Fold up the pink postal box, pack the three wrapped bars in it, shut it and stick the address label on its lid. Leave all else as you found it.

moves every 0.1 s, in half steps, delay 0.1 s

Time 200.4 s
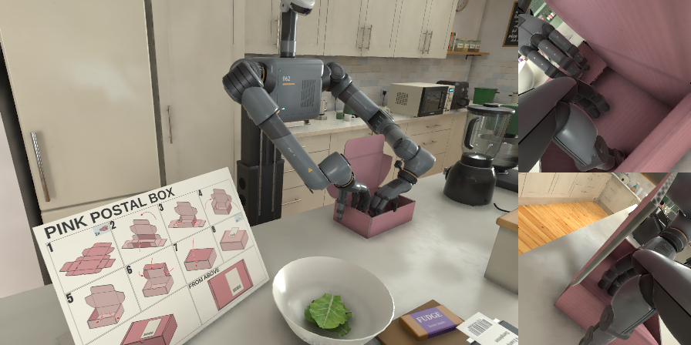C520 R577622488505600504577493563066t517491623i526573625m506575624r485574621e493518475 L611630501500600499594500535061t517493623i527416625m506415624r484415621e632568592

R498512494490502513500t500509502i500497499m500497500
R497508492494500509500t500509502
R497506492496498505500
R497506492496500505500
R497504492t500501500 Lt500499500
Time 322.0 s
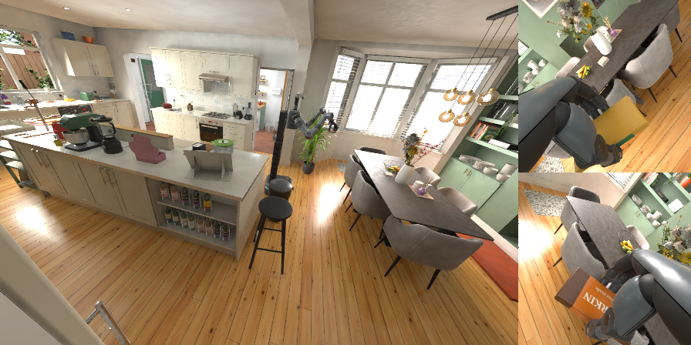C529 R755632820500600500596500527050t517510624i526577625m506577625r485577621e672645788 L772632924500600500417500556049t517486624i527421625m506421625r485421621e705655956

Ri500491498r499498500 Li501508499r498502500 B520500500
Ri500492498r499498500 Li501508499r498502500 B516500501
Ri500492499r499498500 Li501508499r498502500 B512500501
Ri500492499r499498500 Li501508500r498502500 B509500501
Ri500492499r499498500 Li501508500r498502500 B506500500
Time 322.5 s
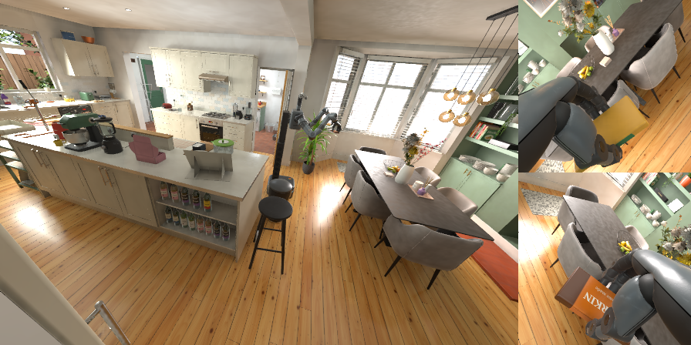C529 R764632819500600500596500527050t517510624i526577624m506577625r485577622e681645787 L780632923500600500417500556049t517486624i527421625m506421625r485421621e714655954

Ri500491499r499498499 Li501508499r498502500
Ri500491499r499498499 Li501508499r498502500 B502500499
Ri500491499r499498500 Li501508499r498502500 B505500496
Ri500492499r499499500 Li501508499r498502500 B510500491
Ri500492499r499499500 Li501508499r498502500 B514500487
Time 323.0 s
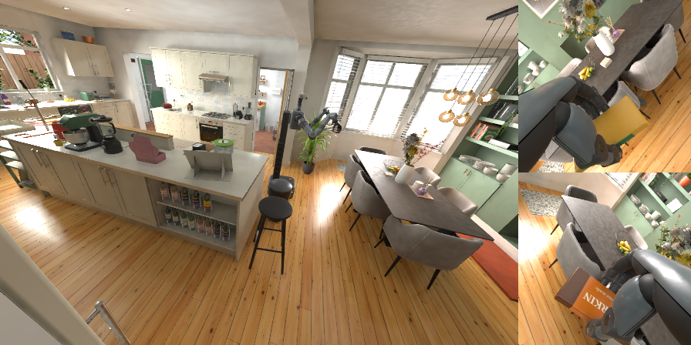C529 R764631817500600500597500526050t517510624i526577624m506577625r485577621e682645786 L783631921500600500418500557049t517486624i527421625m506421625r485421621e717655953

Ri500492499r499498500 Li501508499r498502500 B518500483
Ri500491499r499498500 Li501508499r498502499 B521500480
R500500498i500491499r499498500 Li501508499r498502499 B525500477
Ri500491499r499498500 L498498498i501508499r498502500 B528500474
Ri500492499r499498500 Li501508499r498501500 B532499470
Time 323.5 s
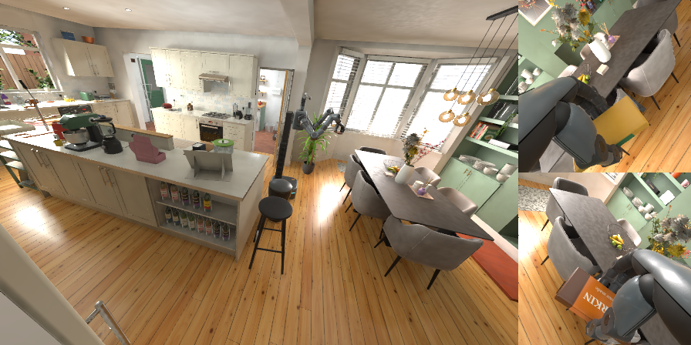C529 R772631803500600500598500518050t517510624i526577625m506577625r485577622e686645780 L799631905500600500423500564049t517486624i527421625m506421625r485421621e734655944

Ri500492499r499498500 Li501508499r498501500 B535499467
R502502496i500492499r499498499 Li501508499r498502500 B539499465
Ri500491499r499498499 Li501508499m499505498r498502500 B542499463
Ri500491499r499498500 Li501508499r498502500 B545498459
Ri500491499r499499500 L500500498i501508499r498502500 B548498456
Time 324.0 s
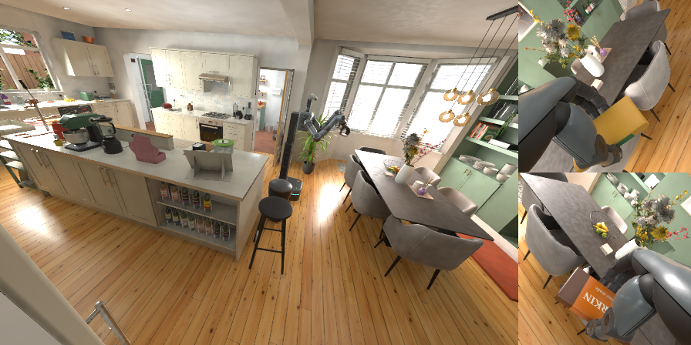C529 R779632782500600500600500505050t517510624i526577625m506577625r485577621e691645769 L819631880500600500432500573049t517486624i527421625m506421624r485421621e761655925

R498498498i500492499r499499500 Li501508499r498502500 B550498455
Ri500492498r499498500 Li501508499m499505499r498502500 B553498453
Ri500492499r499498500 Li501508499m499505499r498502500 B555497450
R500500498i500492499r499498500 Li501508499m499505499r498502500 B558497448
Ri500492499r499498500 Li501508499m499505499r498502500 B560497448
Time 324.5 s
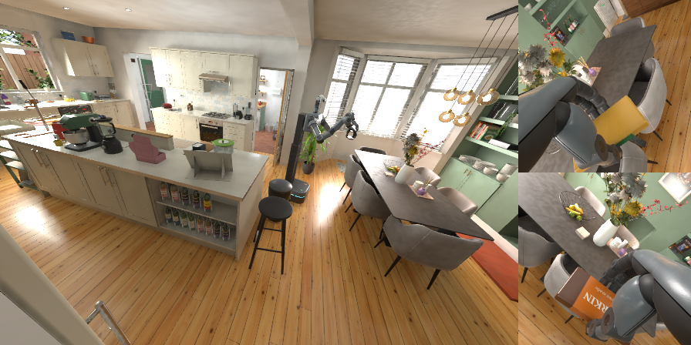C529 R785631750500600500599500487050t517510624i526577624m506577625r485577621e696645753 L842632838500600500446500584049t517486624i527421624m506421624r485421621e793655893

Ri500491499r499498500 Li501508499m499505499r498502500 B562497447
Ri500491499r499498500 Li501508499m499505499r498502500 B563496444
Ri500491499r499498499 L498498498500502500500i501508499m499505499r498502500 B565496443
Ri500492499r499498499 Li501508499m499505499r498502500 B566496444
Ri500492499r499498500 Li501508500m499505499r498502500 B567496444
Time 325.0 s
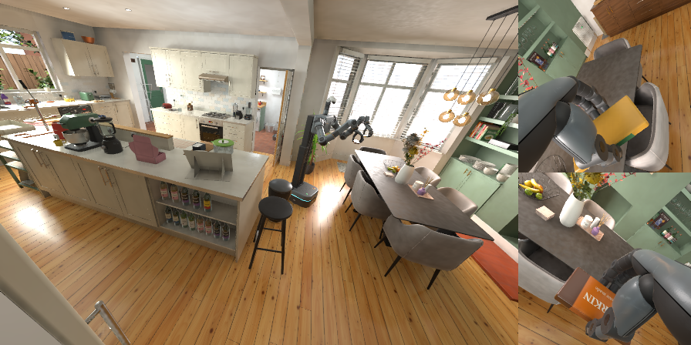C529 R785632711500600500594500466050t517510624i526577625m506577625r485577621e699645733 L859631785500600500466500594049t517486624i527421624m506421624r485422621e824655849

Ri500492499r498499500 Li501508500m499505499r498502500 B568496442
Ri500492499r498499500 Li501508499m499505499r498502500 B568496441
Ri500492499r498498500 Li501508499m499505499r498502500 B568496441
Ri500492499r498499500 Li501508499m499505499r498502500 B569495440
Ri500492499r498499500 Li501508499m499505499r498502499 B570495441
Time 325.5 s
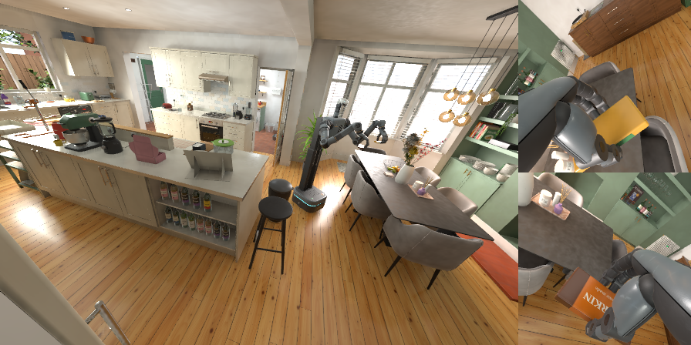C529 R775632671500600500583500445050t517510624i526577625m506577625r485577621e696645712 L864632725500600500489500599049t517486624i527421625m506421624r485422621e845655796

Ri500492499r498498500 Li501508499m499505499r498502499 B569496442
Ri500492499r498498500 Li501508499m499505499r498502500 B568496444
Ri500492499r498498500 Li501508499m499505499r498501500 B568496442
Ri500491499r498498500 Li501508499m499505499r498501500 B567496442
Ri500491499r498498500 Li501508499m499505499r498502500 B565496443
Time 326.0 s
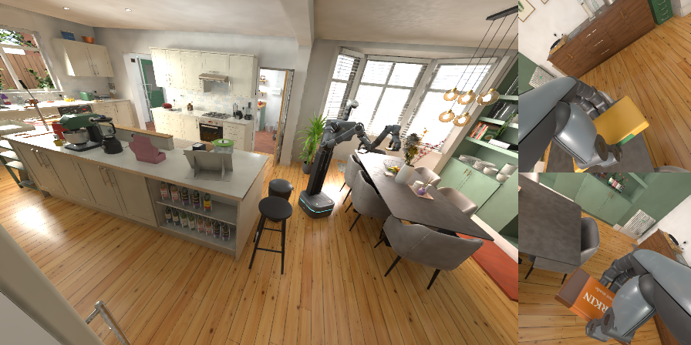C529 R757632633500600500569500427050t517510624i526577625m506577625r485577621e689645692 L856632666500600500512500599049t517486624i527421625m506421624r485421621e853655740

Ri500491499r498498500 Li501508499m499505499r498502500 B564496444
Ri500492498r498498499 Li501508499m499505499r498502500 B563496446
Ri500492498r498498499 Li501508499m499505499r498502500 B561496449
Ri500492498r498498500 Li501508499m499505499r498502500 B559496450
Ri500492499r498499500 Li501508499m499505499r498502500 B557497453
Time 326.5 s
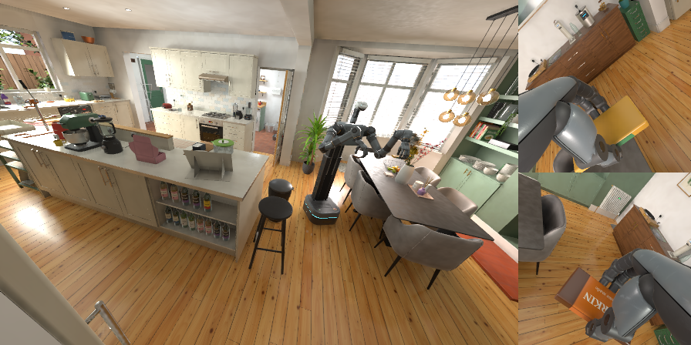C529 R732632604500600500551500414050t517510624i526577624m506577625r485577621e679645676 L836632615500600500533500594049t517486624i527421624m506421624r485421621e849655688

Ri500492499r498499500 Li501508500m499505499r498502500 B555497455
Ri500492499r498498500 L500498504i501508500m499505499r498502500 B552497457
Ri500491499r498498500 Li501508499m499505499r498502500 B550497458
Ri500491499r498499500 Li501508499m499505499r498502500 B547498463
Rt500516498i500491499r498498500 Li501508499m499505499r498502500 B544498466
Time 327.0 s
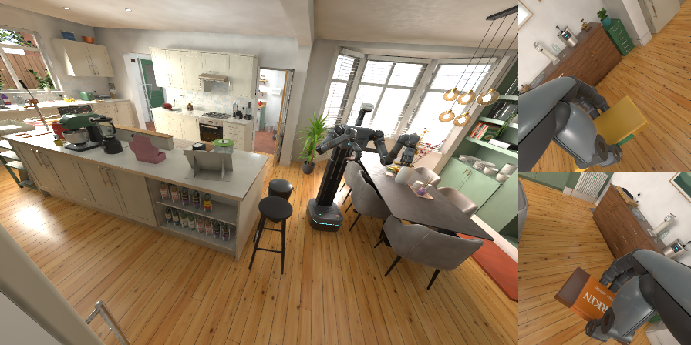C529 R707632584500600500536500407050t517510624i526577624m506577625r485577621e667645664 L812632576500600500549500587049t517486624i527421625m506421624r485421621e837655646

Ri500492499r498498500 Li501508499m499505499r498502500 B541498468
Ri500492499r498498500 Li501508499m499505499r498502500 B538498470
Ri500492499r498498500 Li501508499m499505499r498502500 B534499475
Rt501515499i500492499r498498499 Li501508499m499505499r498502500 B530499479
Ri500492499r498498499 Li501508499m499505499r498502500 B527499481
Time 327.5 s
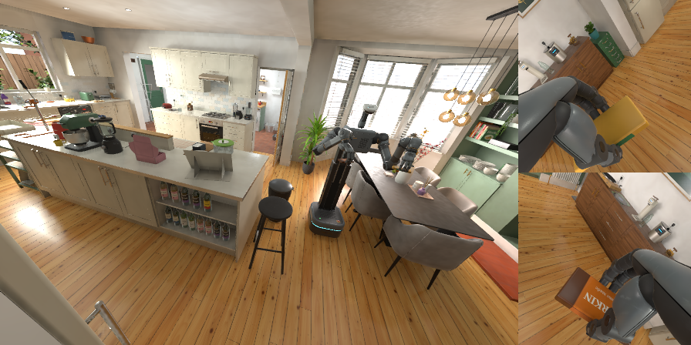C529 R687632573500600500524500403050t516510624i526577624m506577625r485577621e658645657 L790632552500600500560500580049t517486624i527421625m506421624r485421621e825655618

R504496504i500492499r498498500 Li501508499m499505499r498502500 B524499483
R504498502t502516499i500492499r498499500 L504498502i501508499m499505499r498502500 B521499487
Ri500492499r498499500 Li501508499m499505499r498502500 B517500490
Ri500492499r498498500 L502498502500498500500i501508499m499505499r498502500 B513500492
Ri500492499r498498500 Li501508500m499505499r498502500 B509500494
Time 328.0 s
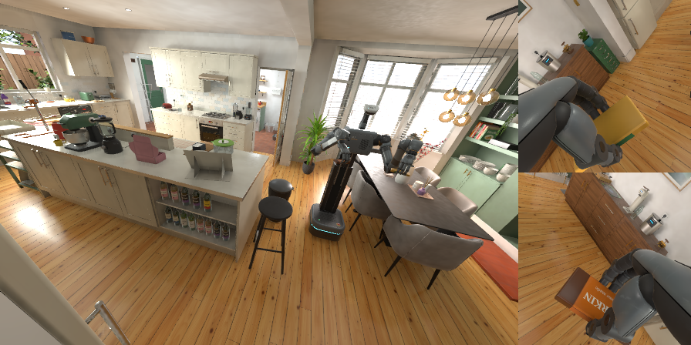C529 R678632567500600500518500402050t516510624i526577624m506577625r485577621e654645653 L780632540500600500564500577049t517486624i527421624m506421624r485421621e817655604

Ri500491499r498498500 Li501508500m499505499r498502500 B505500495
Ri500491499r498498500 Li501508499m499505499r498502500
Ri500491499r498498500 Li501508499m499505499r498502499 B504500498
Ri500491499r498498500 Li501508499m499505499r498502499 B509500497
Ri500492499r498498500 Lt502485498i501508499m499505499r498502500 B516500498
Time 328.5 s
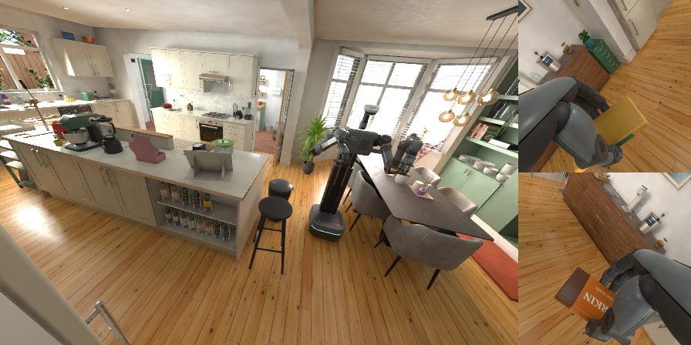C529 R676631566500600500517500401050t517510624i526577624m506577625r485577621e652645651 L778631538500600500564500577049t517486624i527421625m506421624r485422621e816655600

Ri500492499r498498500 Li501508499m499505499r498501500 B521500501
Ri500491499r498498500 Li501508499m499505499r498501500 B527500503
Ri500491499r498498500 Li501508499m499505499r498502500 B533500504
Ri500491499r498498499 Li501508499m499505499r498501500 B538500504
Ri500492499r498498499 Lt501486498i501508499m499505499r498501500 B542500505
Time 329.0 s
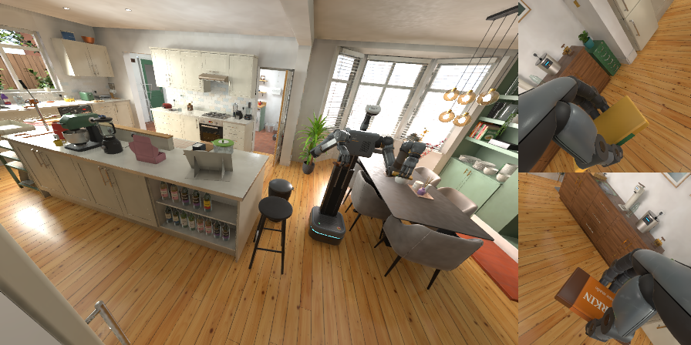C529 R671632551500600500516500401050t517510624i526577625m506577625r485577621e648645636 L772631522500600500565500576049t517486624i527421625m506421624r485422621e811655585

Ri500492499r498498500 Li501508499m499505499r498501500 B547501504
Ri500491499r498499500 Li501508499m499505499r498502500 B551501504
Ri500491499r498499500 Li501508499m499505499r498502500 B555501503
Ri500491499r498498500 Li501508499m499505499r498502500 B558501501
Ri500491498r498498500 Lt500485498i501508500m499505499r498501500 B561501500
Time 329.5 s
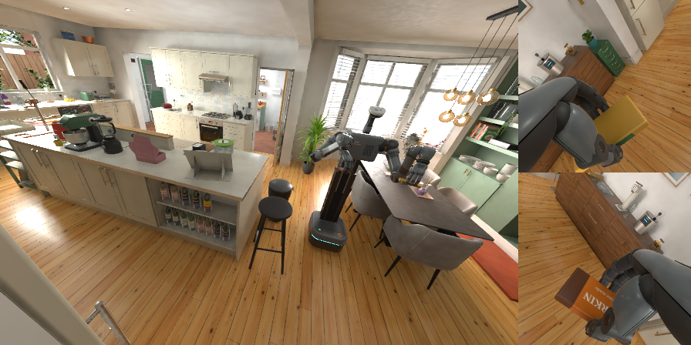C529 R664632522500600500517500401050t517510624i526577625m506577625r485577621e640645608 L765631494500600500565500576049t517486624i527421624m506421624r485422621e804655557

Ri500491498r498499500 Li501508500m499505499r498501500 B563501500
Ri500492499r498498500 L500500500i501508499m499505499r498502500 B564501499
Ri500492499r498498500 Li501508499m499505499r498502500 B566501498
Ri500492499r498498500 Li501508499m499505499r498502500 B567500498
Ri500491499r498498500 Li501508499m499505499r498502500 B567500498
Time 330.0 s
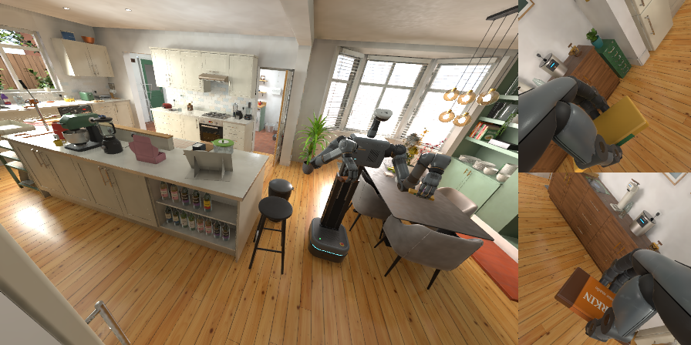C529 R654632488500600500517500401050t517510624i526577624m506577625r485577621e631645573 L756632460500600500565500576049t516486623i527421625m506421624r485421621e794655522

Rt501516498i500491499r498498500 Li501508499m499505499r498502500 B566500498
Ri500491499r498498500 Li501508499m499505499r498502500 B565500499
Ri500491499r498498499 Li501508499m499505499r498502500 B564500499
Ri500491499r498498499 Li501508499m499505499r498502500 B562500499
Ri500491499r498498500 Li501508499m499505499r498502500 B559500499
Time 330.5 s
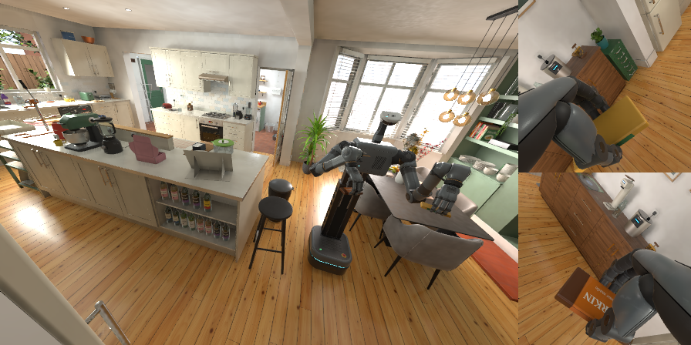C529 R644632453500600500516500401050t517510624i526577625m506577625r485577621e621645539 L746632425500600500565500576049t516486623i527421625m506421624r485421621e784655488

Ri500491499r498499500 Lt502485498i501508499m499505499r498502500 B556500499
Ri500491499r498499500 Li501508499m499505499r498502500 B553500499
Rt500515499i500491499r498498500 Li501508499m499505499r498502500 B550500499
Ri500491499r498498500 Li501508500m499505499r498502500 B545500500
Ri500491499r498498500 Li501508500m499505499r498502500 B540500500
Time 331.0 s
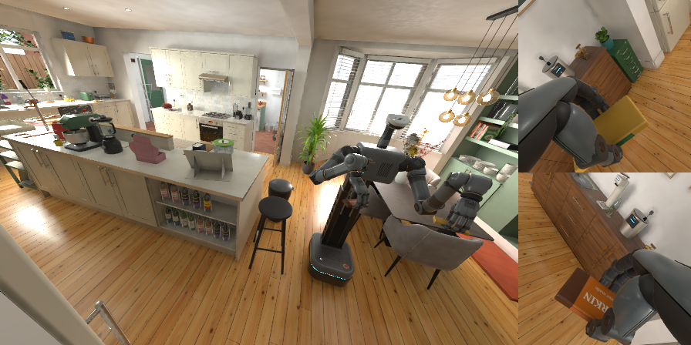C529 R636632426500600500516500401050t516510624i526577625m506577625r485577621e614645512 L737632397500600500565500576049t517486624i527421625m506421624r485422621e776655460

Rt501516499i500492499r498498500 Li501508499m499505499r498502500 B535500500
Ri500492499r498498500 Lt501486498i501508499m499505499r498502500 B530500499
Ri500492499r498498500 Li501508499m499505499r498502500 B525500500
Rt502516499i500492499r498498500 Li501508499m499505499r498502499 B519500500
Ri500492499r498498500 Li501508499m499505499r498502499 B513500500
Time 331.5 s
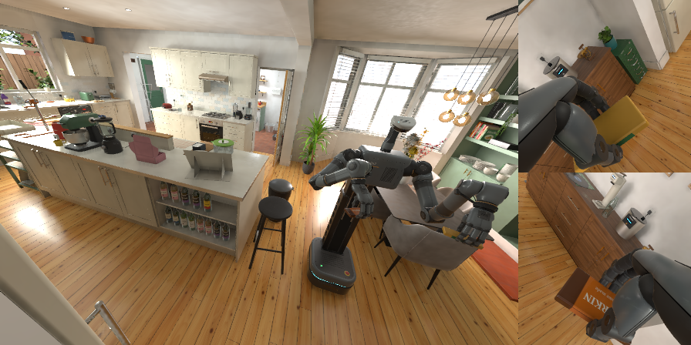C529 R632632411500600500516500401050t516510624i526577625m506577625r485577621e609645497 L733632382500600500565500576049t517486623i527421625m506421624r485422621e772655445

Ri500492499r498498499 Lt500485498i501508499m499505499r498502500 B507500500
Ri500492498r498498499 Li501508499m499505499r498501500
Ri500492498r498498500 Li501508499m499505499r498501500
Ri500492498r498499500 Li501508499m499505499r498502500
Ri500492499r498499500 Li501508499m499505499r498502500
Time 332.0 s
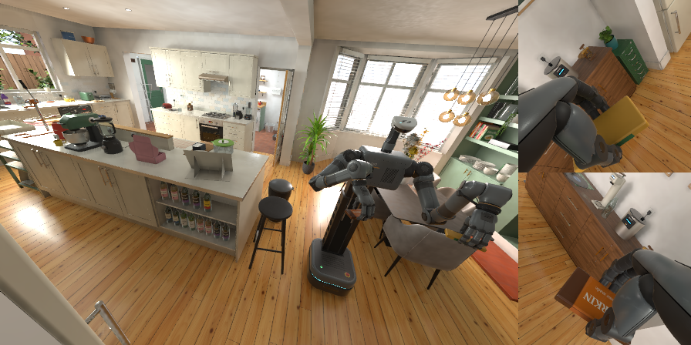C529 R632632410500600500516500401050t516510624i526577624m506577625r485577621e609645495 L733631381500600500565500576049t516486623i526421625m506421624r485421621e772655443

Ri500492499r498498500 Li501508499m499505499r498502500
Ri500492499r498498500 Li501508499m499505499r498502500
Ri500491499r498499500 Lt502485498i501508499m499505499r498502500
Ri500491499r498498500 Li501508500m499505499r498502500
Ri500491499r498498500 Li501508500m499505499r498502500
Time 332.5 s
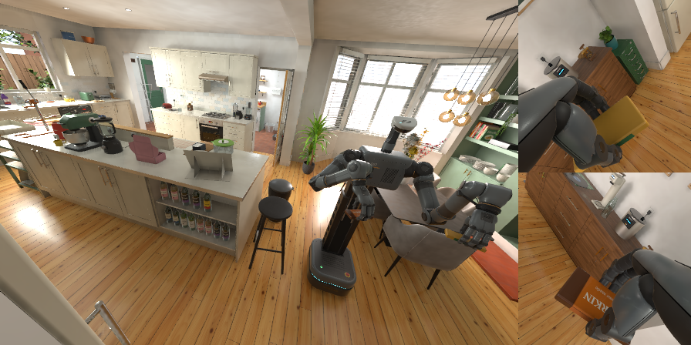C529 R632632409500600500516500401050t517510624i526577624m506577625r485577621e609645495 L733632381500600500565500576049t517486623i527421625m506421624r485421621e772655443

Ri500491499r498498500 Li501508499m499505499r498502500
Ri500491499r498498500 Li501508499m499505499r498502500
Ri500491499r498498500 Li501508499m499505499r498502500 B503500498
Ri500491499r498498500 Lt501485498i501508499m499505499r498502500 B507500494
Ri500491499r498498500 Li501508499m499505499r498502500 B511500490
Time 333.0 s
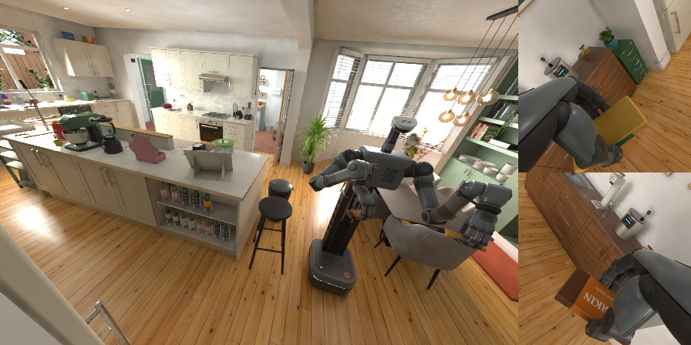C529 R631631409500600500515500401050t517510624i526577624m506577625r485577621e608645495 L732631380500600500566500575049t517486623i527421625m506421624r485422621e771655441

Ri500491499r498498499 Li501508499m499505499r498502500 B515500487
Ri500491499r498498499 Li501508499m499505499r498502500 B519500485
Ri500491499r498498500 Li501508499m499505499r498502500 B522500483
Ri500491499r498499500 Li501508499m499505499r498502500 B525500480
Ri500491498r498499500 Li501508499m499505499r498502500 B529499476
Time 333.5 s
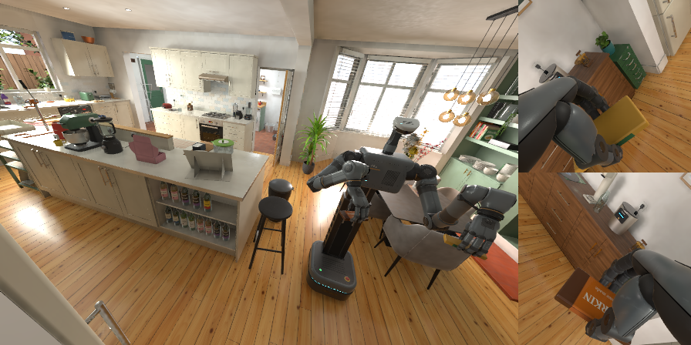C529 R620632404500600500509500400050t517510624i526577625m506577625r485577621e603645491 L719632369500600500570500571049t517486623i527421625m506421624r485422621e762655428

Ri500491498r498498500 L498500500i501508499m499505499r498502500 B533499473
R496500500i500492499r498498500 Li501508499m499505499r498502500 B536499472
Ri500492499r498498500 Li501508499m499505499r498502499 B539499470
Ri500492499r498498500 Li501508500m499505499r498502499 B542499466
Ri500491499r498498500 Li501508500m499505499r498502500 B545498464
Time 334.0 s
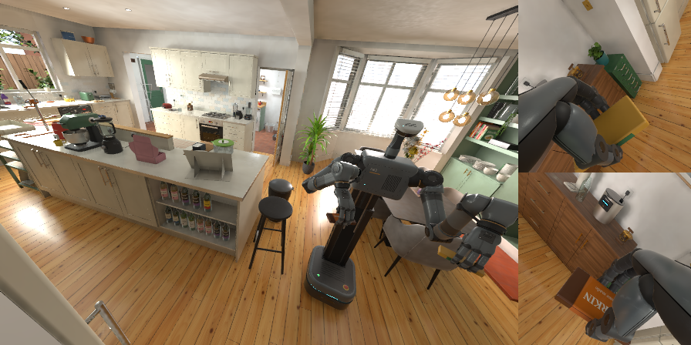C529 R599632397500600500498500400050t517510624i526577624m506577625r485577621e593645486 L694632350500600500578500563049t517486623i527421625m506421624r485422621e743655405

Ri500491499r498498500 Li501508499m499505499r498501500 B548498462
Ri500491499r498498500 Li501508499m499505499r498501500 B551498460
Ri500491499r498498500 Li501508499m499505499r498502500 B553498459
Ri500491499r498498500 Lt500485498i501508499m499505499r498502500 B556498456
Ri500491499r498498499 L498498500i501508499m499505499r498501500 B558497455
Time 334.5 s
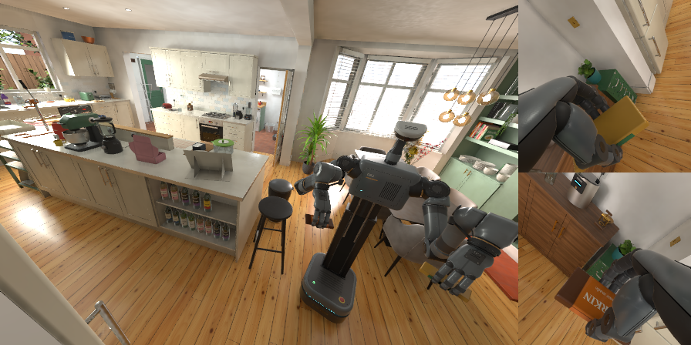C529 R570632391500600500482500402050t517510624i526577625m506577625r485577621e577645480 L656632330500600500587500550049t517486623i527421625m506421624r485422621e713655376

R498500502i500491499r498498499 Li501508499m499505499r498502500 B560497453
Ri500491499r498498500 Li501508499m499505499r498502500 B562497452
Ri500491498r498499500 Li501508499m499505499r498502500 B563497451
Ri500491498r498499500 Lt501485498i501508499m499505499r498502500 B564497449
Ri500492498r498498500 Li501508499m499505499r498502500 B566496448
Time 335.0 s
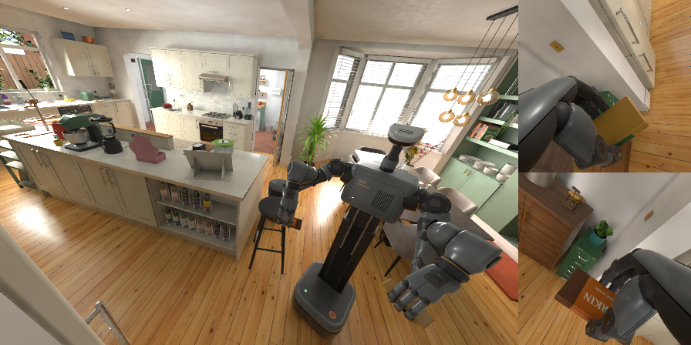C529 R533632390500600500464500407050t517510624i526577624m506577625r485577621e558645476 L606632314500600500595500532049t516486623i526421625m506421624r485421621e671655348

Ri500492499r498498500 Li501508499m499505499r498502500 B567496448
Ri500492499r498498500 Li501508499m499505499r498502500 B568496447
Ri500492499r498498500 Lt502485498i501508499m499505499r498502500 B569496448
Rt501516498i500491499r498498500 Li501508499m499505499r498502500 B569496447
Ri500491499r498498500 Li501508499m499505499r498502500 B569496447
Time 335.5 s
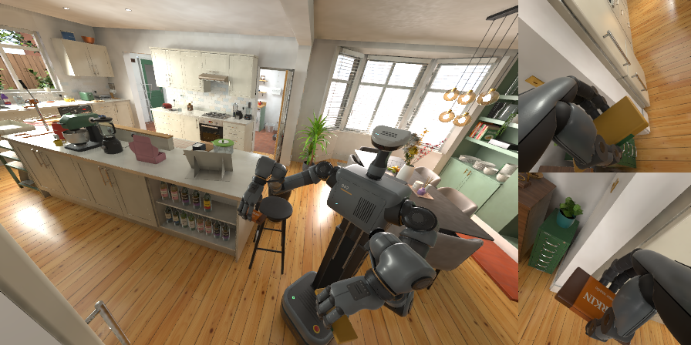C529 R494632398500600500445500417050t517510624i526577624m506577625r485577621e536645476 L549632308500600500599500512049t517486623i527421624m506421624r485421621e620655327

Ri500491499r498498500 Li501508500m499505499r498502500 B569496447
Ri500491499r498498500 L502498504i501508500m499505499r498502500 B569496447
Ri500491499r498498499 Li501508499m499505499r498502500 B568496447
Ri500491499r498498499 Li501508499m499505499r498502500 B568496447
Ri500491499r498498500 Li501508499m499505499r498502500 B567496448
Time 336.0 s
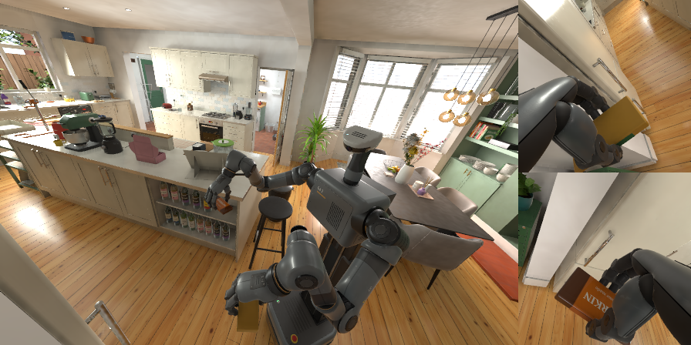C529 R453632415500600500427500432050t517510624i526577625m506577625r485577621e514645481 L486632315500600500599500488049t517486623i527421625m506421624r485422621e565655318

Ri500491499r498499500 Li501508499m499505499r498502500 B566496449
Ri500491499r498499500 Li501508499m499505499r498502500 B565496451
Ri500491499r498498500 Li501508499m499505499r498502499 B563497452
Ri500491499r498498500 Li501508499m499505499r498502499 B561497454
Ri500491499r498498500 Li501508499m499505499r498502500 B560497455
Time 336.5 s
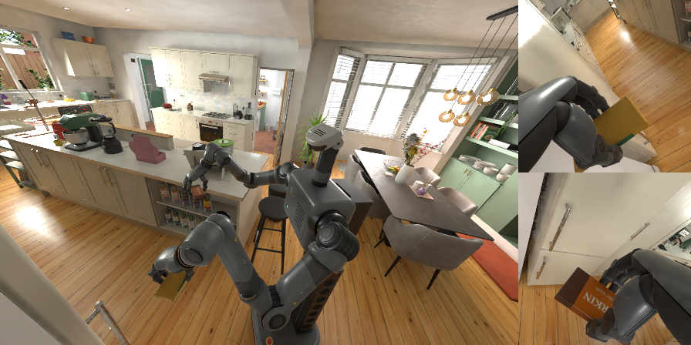C529 R426632434500600500416500446050t517510624i526577625m506577625r485577621e495645490 L440632330500600500596500471049t517486623i527421625m506421624r485422621e513655320

Rt500515499i500491499r498498500 Li501508499m499505499r498501500 B558497456
Ri500491499r498498500 Lt501485498i501508499m499505499r498501500 B555497459
Ri500491499r498498500 Li501508499m499505499r498502500 B553498461
Rt501516499i500492499r498498500 Li501508499m499505499r498502500 B551498464
Ri500492499r498498500 Li501508499m499505499r498502500 B548498465
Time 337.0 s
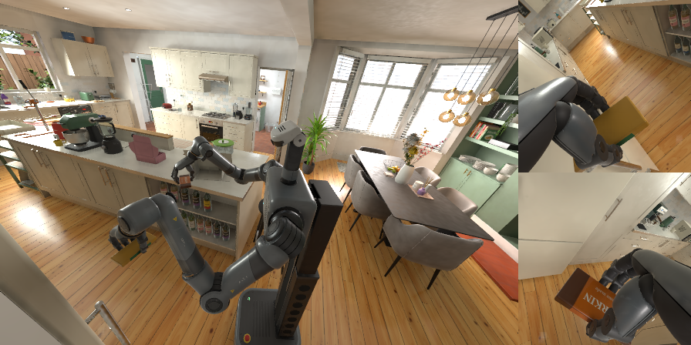C529 R403632457500600500408500461050t516510624i526577625m506577625r485577621e481645500 L399632352500600500589500455049t517486623i527421625m506421624r485422621e469655329

Ri500492499r498498500 Li501508500m499505499r498502500 B545498466
Ri500492499r498498499 Li501508500m499505499r498502500 B542499470
R504498500t502516499i500492499r498498499 Li501508499m499505499r498502500 B539499473
Ri500492499r498498500 Li501508499m499505499r498502500 B536499475
Ri500492499r498499500 Li501508499m499505499r498502500 B533499477
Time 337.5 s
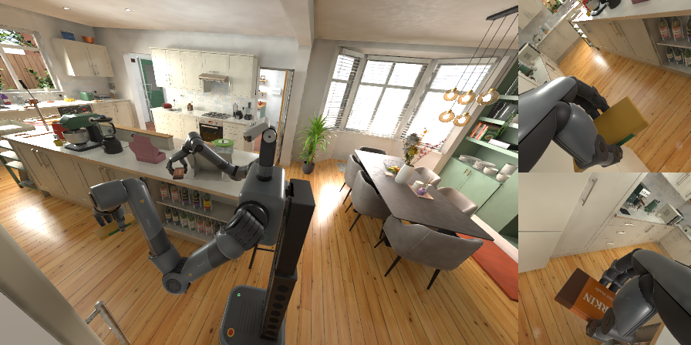C529 R388632477500600500404500473050t516510624i526577625m506577625r485577621e471645509 L371632373500600500583500444049t517486623i527421625m506421624r485422621e438655341

Ri500492498r498499500 Li501508499m499505499r498502500 B530500480
R502498498i500492498r498498500 L502498498i501508499m499505499r498502500 B526500483
Ri500492499r498498500 L502498496i501508499m499505499r498502500 B522500484
Ri500492499r498498500 Li501508499m499505499r498502500 B518500486
Ri500491499r498498500 Li501508499m499505499r498502500 B515500489
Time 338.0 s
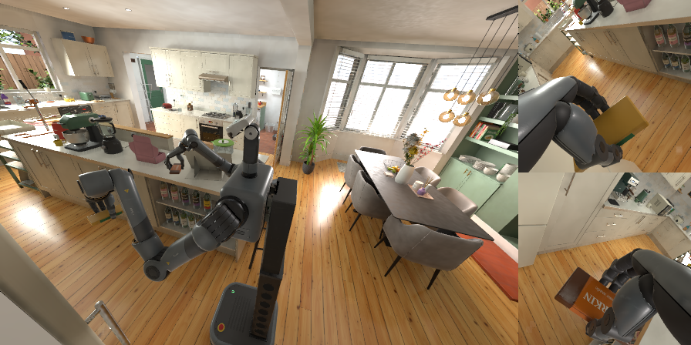C529 R380632488500600500402500480050t516510624i526577624m506577625r485577621e465645515 L356632386500600500579500438049t517486623i527421625m506421624r485422621e420655350

Ri500491499r498498500 Li501508499m499505499r498502500 B511500491
Ri500491499r498498500 Li501508499m499505499r498502500 B508500493
R502498498i500491499r498498500 Li501508499m499505499r498502500 B504500495
Ri500491499r498498500 Li501508499m499505499r498502500 B504500497
Ri500491499r498498500 Lt500485498i501508500m499505499r498502500 B511500498
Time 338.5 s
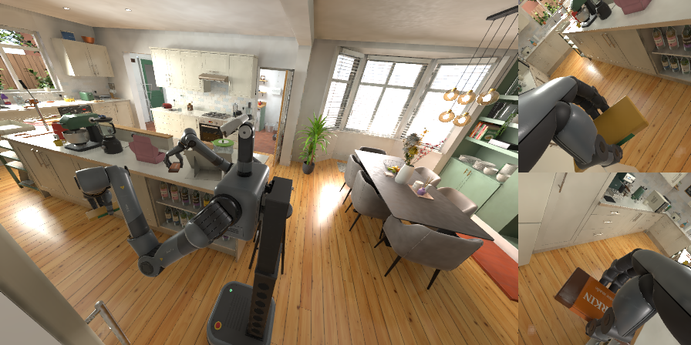C529 R378632491500600500402500481050t516510624i526577625m506577625r485577621e463645516 L352632389500600500578500437049t517486623i527421624m506421624r485422621e415655352

Ri500491499r498498500 Li501508500m499505499r498502499 B523500498
Ri500491499r498498499 Li501508499m499505499r498502499 B535500500
Ri500491499r498498499 Li501508499m499505499r498502500 B544500503
Ri500491499r498498500 Li501508499m499505499r498501500 B551501504
Ri500491498r498499500 Li501508499m499505499r498501500 B556501503
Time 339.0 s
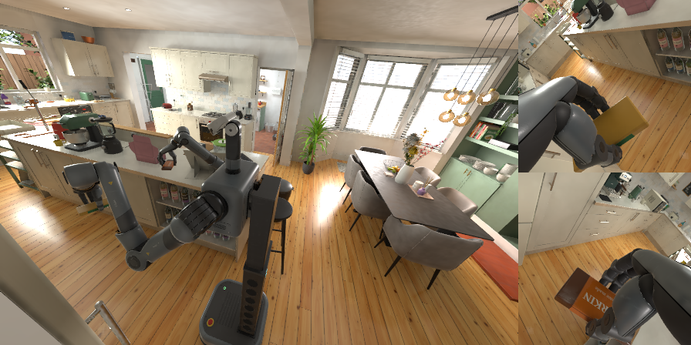C529 R359632497500600500402500482050t516510624i526577625m506577625r485577621e444645522 L332632396500600500577500437049t516486623i526421625m506421624r485421621e396655358

Ri500491498r498499500 Lt501485498i501508499m499505499r498502500 B558501501
Ri500491498r498498500 Li501508499m499505499r498502500 B558500500
Ri500492499r498498500 Li501508499m499505499r498502500 B555500500
Ri500492499r498498500 Li501508499m499505499r498502500 B550500500
Ri500492499r498498500 Lt502485498i501508499m499505499r498502500 B542500500
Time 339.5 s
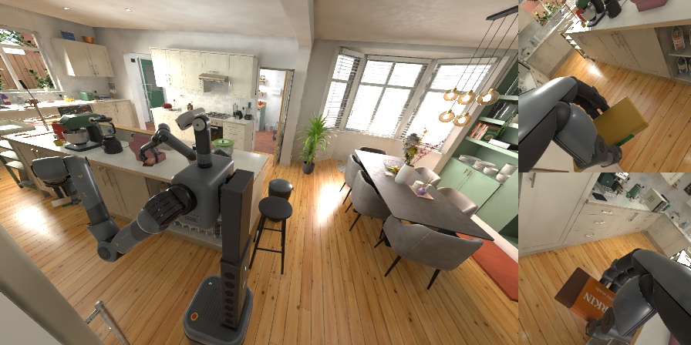C529 R328632505500600500402500482050t516510624i526577624m506577625r485577621e414645529 L302632403500600500577500437049t516486623i526421625m506421624r485421621e366655365

Ri500491499r498498500 Li501508499m499505499r498502500 B533500500
Ri500491499r498498500 Li501508499m499505499r498502500 B522500500
Ri500491499r498498500 Li501508499m499505499r498502500 B511500500
Ri500491499r498498500 Li501508499m499505499r498502500
Ri500491499r498498500 Li501508499m499505499r498502500
